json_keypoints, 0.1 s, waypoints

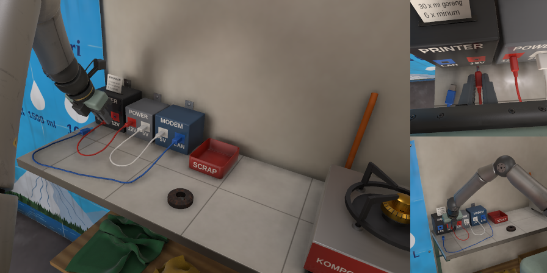R 618 376 60, 56 0 -83, 0 -100 0, 11. Camera 22 -224 464, 80 36 -48, 45 -89 8
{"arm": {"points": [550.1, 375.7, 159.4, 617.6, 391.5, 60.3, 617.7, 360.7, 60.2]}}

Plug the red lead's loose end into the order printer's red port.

{"arm": {"points": [554.7, 375.9, 160.2, 622.5, 386.2, 61.2, 622.5, 366.2, 61.2]}}
